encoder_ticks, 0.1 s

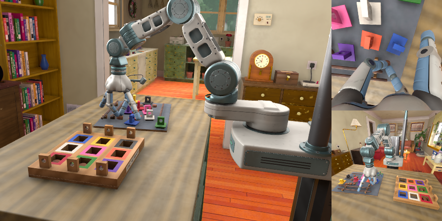R joints -5 13 28 98 0 54 -70, 628 -46 50, 0 0 -100, 48 88 0, 0, tips 0 -10 157, 113 0 147, 0 9 157, -113 0 147. Torso joints 585. Base. Camera 230 978 396, 19 -94 -29, -98 -21 4
1995,2198,2365,3168,2046,2659,1256,0,0,-10,157,113,0,147,0,9,157,-113,0,147,585,0,0,2048

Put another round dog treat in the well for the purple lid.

1980,2191,2313,3166,2046,2713,1278,0,0,-7,155,113,0,147,0,4,155,-113,0,147,585,0,0,2048
